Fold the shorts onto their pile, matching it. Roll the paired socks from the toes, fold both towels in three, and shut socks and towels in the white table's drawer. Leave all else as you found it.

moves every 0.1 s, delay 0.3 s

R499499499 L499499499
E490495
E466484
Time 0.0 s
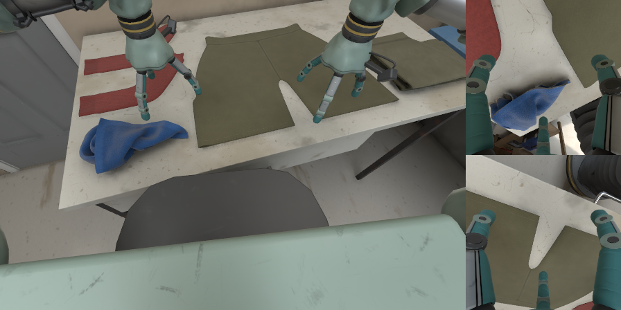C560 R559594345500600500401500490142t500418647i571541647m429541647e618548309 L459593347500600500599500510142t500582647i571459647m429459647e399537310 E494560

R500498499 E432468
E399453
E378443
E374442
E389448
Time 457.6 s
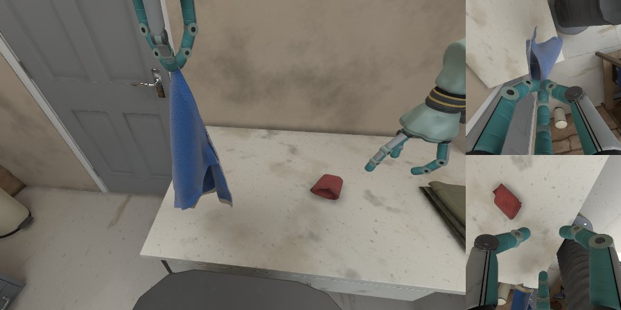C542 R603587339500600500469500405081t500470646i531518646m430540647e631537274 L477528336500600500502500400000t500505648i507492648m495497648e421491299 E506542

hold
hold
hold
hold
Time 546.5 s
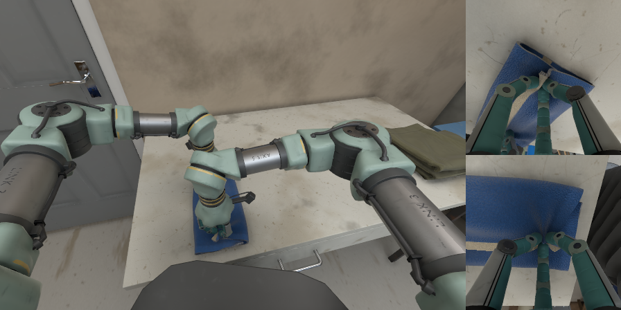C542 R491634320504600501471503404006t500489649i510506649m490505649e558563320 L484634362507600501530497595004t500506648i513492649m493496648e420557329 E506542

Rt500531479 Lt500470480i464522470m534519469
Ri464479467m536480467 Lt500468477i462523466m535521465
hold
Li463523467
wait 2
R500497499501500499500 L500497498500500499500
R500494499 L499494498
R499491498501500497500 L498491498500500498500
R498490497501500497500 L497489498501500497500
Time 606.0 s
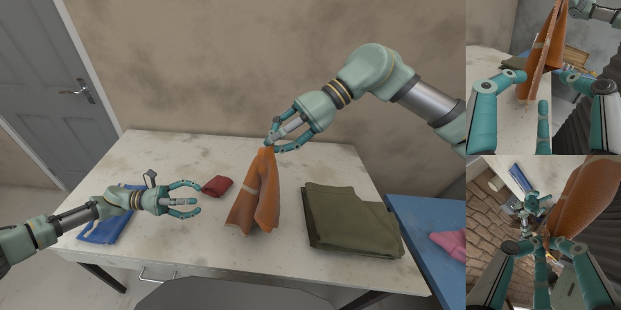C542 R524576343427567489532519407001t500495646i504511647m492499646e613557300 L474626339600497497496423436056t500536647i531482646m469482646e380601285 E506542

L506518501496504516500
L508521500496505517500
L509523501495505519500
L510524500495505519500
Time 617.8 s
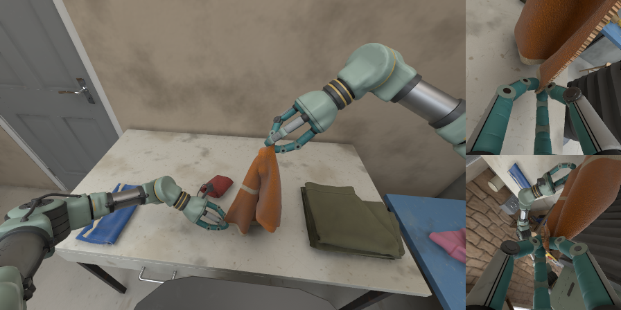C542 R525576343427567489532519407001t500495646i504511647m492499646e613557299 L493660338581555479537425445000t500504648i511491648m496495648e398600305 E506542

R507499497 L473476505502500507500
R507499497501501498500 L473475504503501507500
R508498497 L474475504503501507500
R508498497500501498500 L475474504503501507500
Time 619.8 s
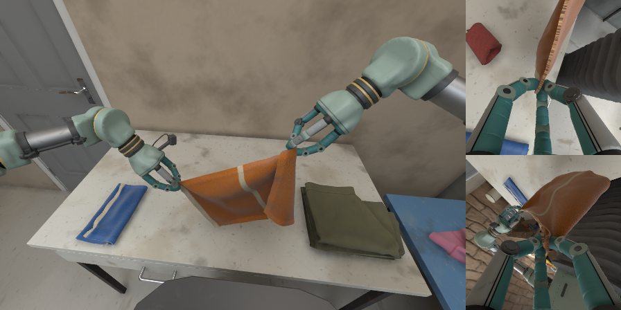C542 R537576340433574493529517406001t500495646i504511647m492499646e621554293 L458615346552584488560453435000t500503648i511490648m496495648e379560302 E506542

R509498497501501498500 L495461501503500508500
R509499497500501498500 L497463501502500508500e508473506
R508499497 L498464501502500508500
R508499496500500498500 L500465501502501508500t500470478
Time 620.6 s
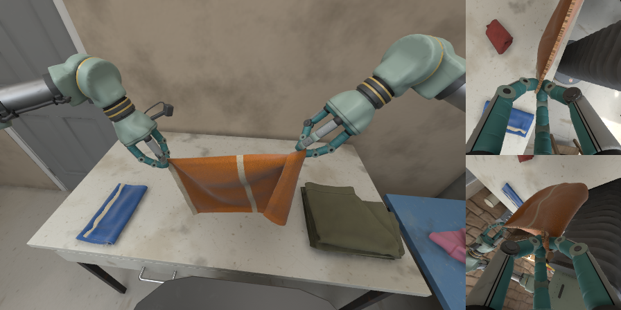C542 R543576339436577495528517405001t500495646i504511647m492499646e623552290 L455593348537593492566468432000t500503648i510490648m496495648e382545304 E506542

R507499497500501498500 L503470500502500507500
R507499497 L504472500501501506500
R506499497 L504475499501501506500
R505499497500500499500 L503480499
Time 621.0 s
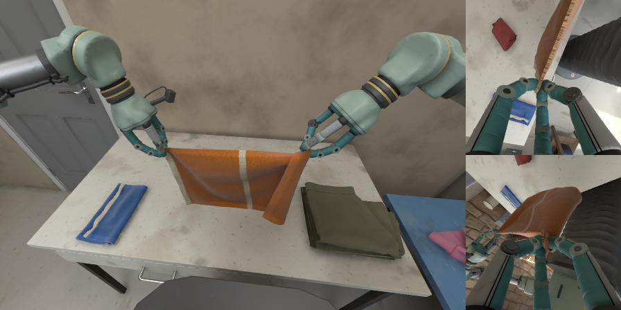C542 R545576339437578495527516405001t500495646i504511647m492499646e624551289 L456584348530595494568474431000t500503648i510490648m496495648e385538306 E506542

L503484499501500503500
R502498498 L501489499501500502500
R501498498
hold
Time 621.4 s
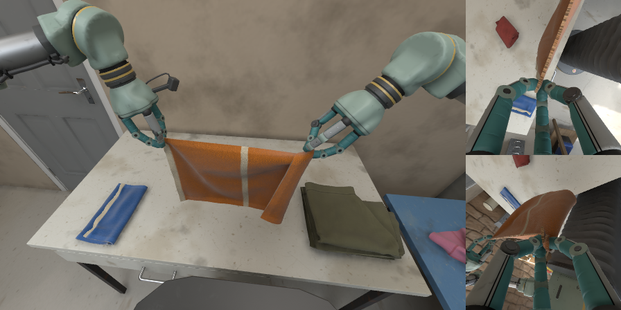C542 R546576338438578496527516405001t500495646i504511647m492499646e625551288 L457577348525597495569478431000t500503648i510490648m496495648e388533307 E506542

hold
hold
hold
hold
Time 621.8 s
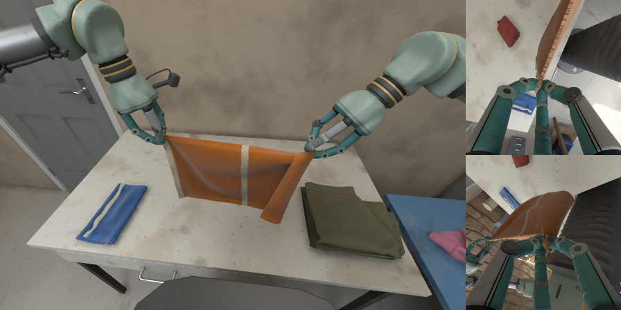C542 R547576338438579496527516405001t500495646i504511647m492499646e625551288 L457576348524597495569480430000t500503648i510490648m496495648e389532307 E506542

hold
B500503496
L500499498 B498513484
B497527466
B496540449
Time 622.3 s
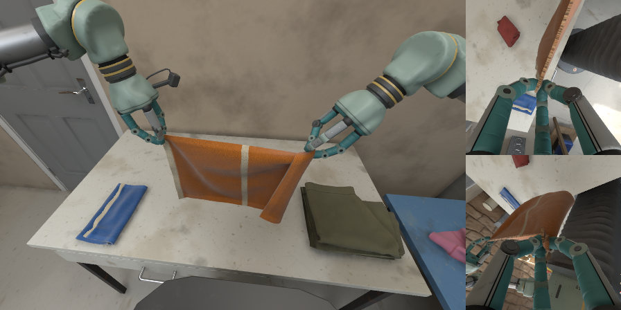C542 R547576338438578496527516405001t500495646i504511647m492499646e625551288 L457576348524597495569480430000t500503648i510490648m496495648e389532307 E506542

B496548438
B496553433
B497553433
B497547440
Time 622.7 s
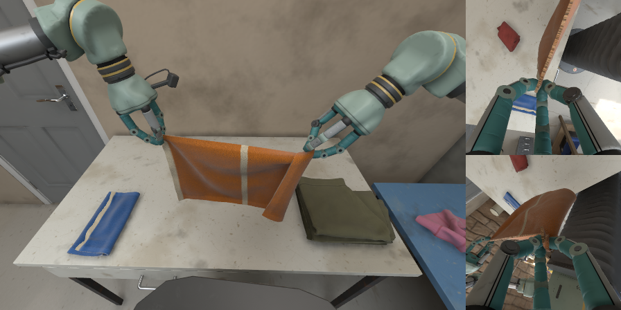C542 R546576338438578496527516405001t500495646i504511647m492499646e623551288 L456576348524597495569480430000t500503648i510490648m496495648e387532307 E506542

B497537452
R506500500500500500500 B498524469
L506497498i466524469 B499510486
hold
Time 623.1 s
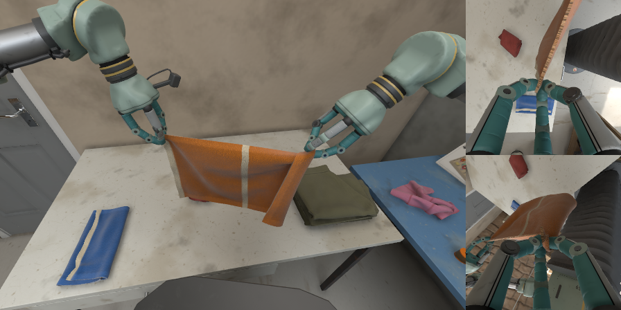C542 R547576339439579496527516405001t500495646i504511647m492499646e627551288 L458577349524597495569479430000t500503648i510490648m496495648e392532307 E506542

hold
hold
hold
hold
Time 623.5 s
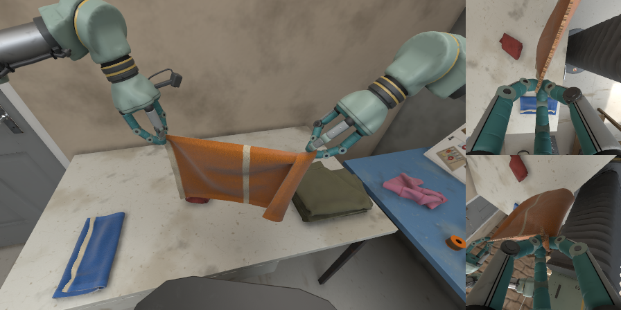C542 R548576338438579496527516405001t500495646i505511647m492499646e626551287 L458576348524597495569480430000t500503648i509490648m496495648e390531307 E506542

R497499499
hold
hold
hold
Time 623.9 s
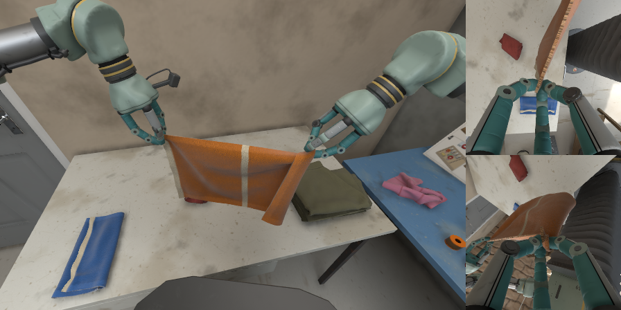C542 R547576338439579496527516405001t500495646i505511647m492499646e625551288 L457576348524597495569480430000t500503648i509490648m496495648e389532307 E506542

hold
hold
hold
hold
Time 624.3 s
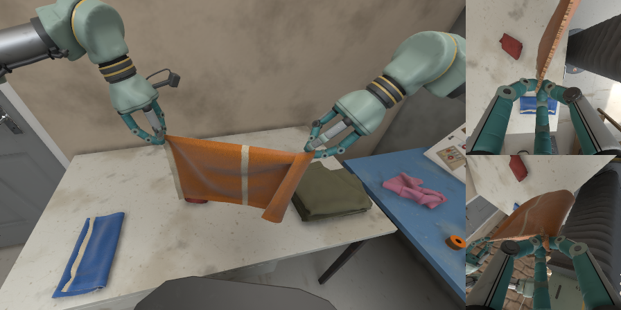C542 R547576338439579496527516405001t500495646i505511647m492499646e625551288 L457576348524597495569480430000t500503648i509490648m496495648e389532307 E506542

hold
R500500499 L500500499
R500504498e498505502 L500504498e502506502
R500511498e498512502 L500511498e502513502
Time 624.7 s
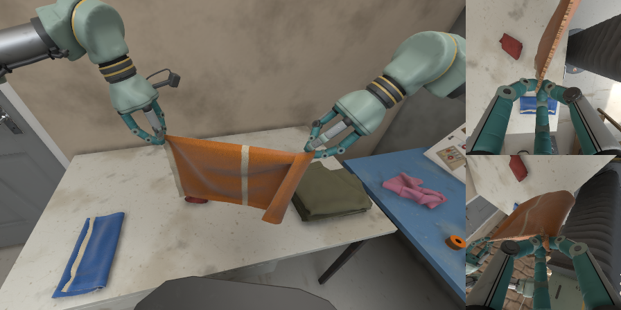C542 R547576338439579496527516405001t500495646i505511647m492499646e625551288 L457576348524597495569480430000t500503648i509490648m496495648e389532307 E506542

R500519498e498521502 L500519498e502521502
R500527499e499528502 L500527499e502528502
R500534499e499533502 L500534499e501533503
R500531499e499531502 L500531499e502531502
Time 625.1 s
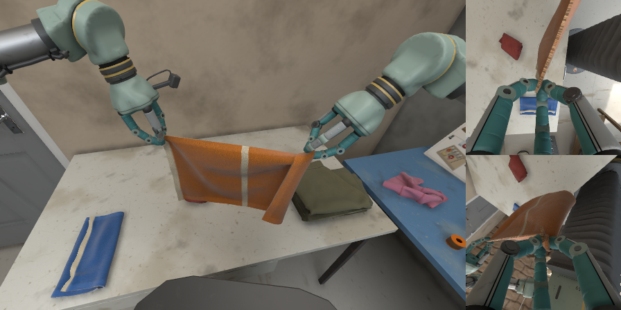C542 R547577338439579496527516405001t500495646i505511647m492499646e625551288 L457577348524597495569480430000t500503648i509490648m496495648e389532307 E506542

R500530498e499531502 L500530499e502531502
R500528498e499530502 L500529499e502530502
R500527498e498529502 L500528498e502529502
R500525499e498527502 L500525498e502528502
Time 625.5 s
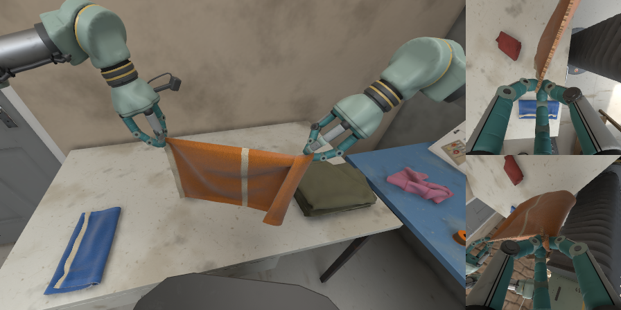C542 R547578338439579496527516405001t500495646i505511647m492499646e625552288 L457578348524597495569480430000t500503648i509490648m496495648e389533307 E506542

R500525499e498527502 L499524499e502527502
R500525499e498527502 L499524499e502527502
R500525498e498527502 L500525499e502527502
R500525498e498527502 L500525499e502527502
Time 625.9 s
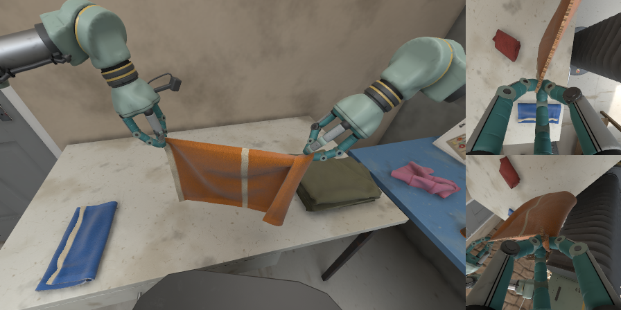C542 R547578338439579496527516405001t500495646i505511647m492499646e625551288 L457578348524597495569480430000t500503648i509490648m496495648e389532307 E506542

R500524498e499526502 L500525499e502527502
R501523499e498525502 L500524499e502526502
R501521499e498524502 L500521498e503524501
R501516499e498520502 L500516498e503520501
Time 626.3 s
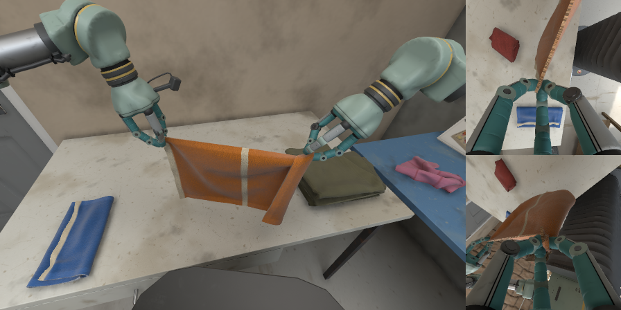C542 R547578338439579496527516405001t500495646i505511647m492499646e625552288 L457578348524597495569480430000t500503648i509490648m496495648e389533307 E506542

hold
hold
hold
hold
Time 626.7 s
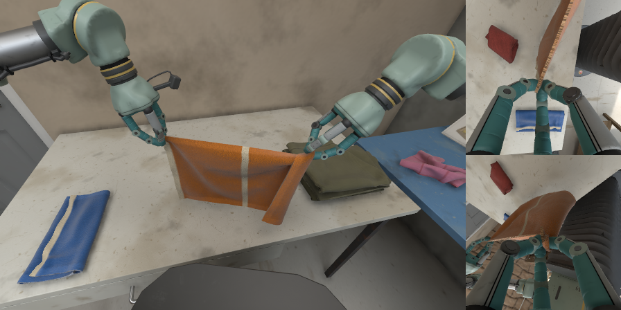C542 R547576338439579496527516405001t500495646i505511647m492499646e625551288 L457577348524597495569480430000t500503648i509490648m496495648e389532307 E506542

hold
hold
hold
hold
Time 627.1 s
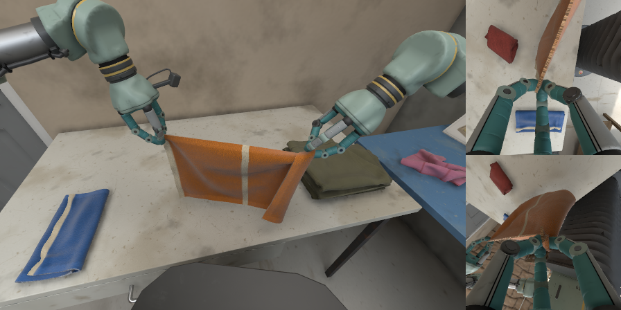C542 R547576338439579496527516405001t500495646i505511647m492499646e625551288 L457576348524597495569480430000t500503648i509490648m496495648e389532307 E506542

hold
hold
hold
hold
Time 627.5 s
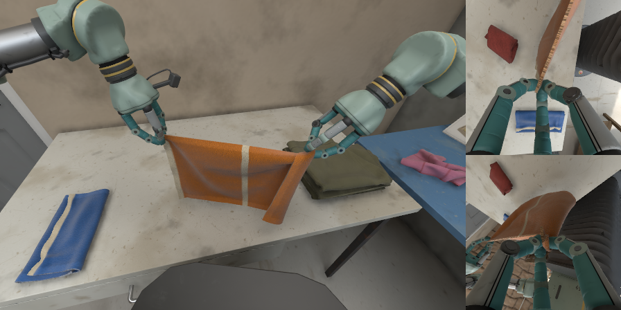C542 R547576338439579496527516405001t500495646i505511647m492499646e625551288 L457576348524597495569480430000t500503648i509490648m496495648e389532307 E506542

hold
hold
hold
hold
